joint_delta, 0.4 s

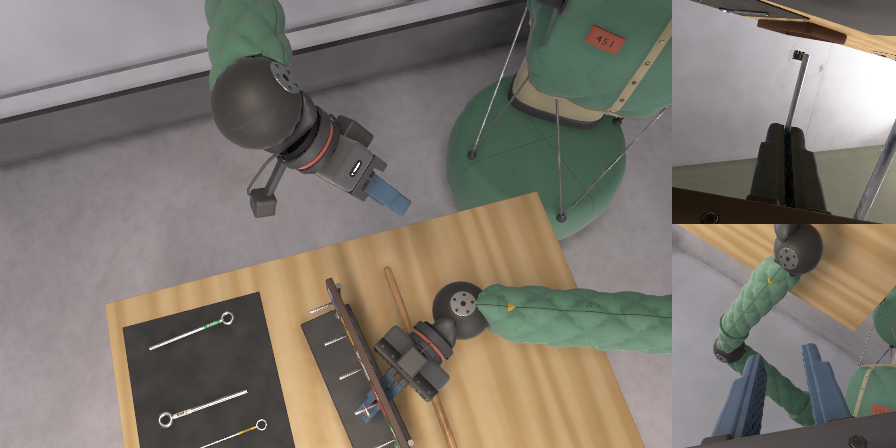R joints -45 126 69 86 153 -87 -124, 743 -311 363, -6 69 -72, -38 -69 -62, 28. L joints 97 11 -98 87 6 -50 -84, 963 -254 100, 90 -42 -6, 42 91 0, 2. Torso joints 366. Camera 1020 -266 1020, -32 -13 -94, -35 94 -1

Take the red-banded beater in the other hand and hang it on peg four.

L498504499508497497501498
